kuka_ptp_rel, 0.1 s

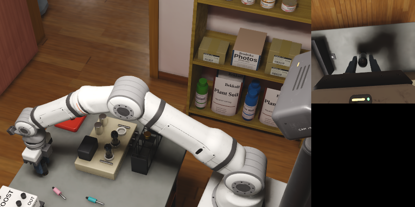R joints -10 52 73 1 55 4, 711 120 884, -1 1 -100, 10 -99 -1, 36. Torso joints 507. Base. Camera -14 794 2162, 28 -62 -73, -91 -41 0

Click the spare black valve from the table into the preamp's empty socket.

PTP_REL {A1 0.00, A2 0.16, A3 -0.40, A4 0.00, A5 0.37, A6 0.01}
GRIP(0.2)
